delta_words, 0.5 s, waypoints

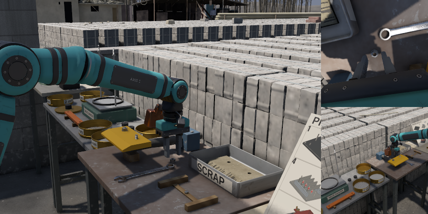R 40 478 1193, 0 100 0, -87 0 -49, 35. Camera 511, 0 25 97, 100 1 0

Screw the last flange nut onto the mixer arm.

R down 18 cw 1
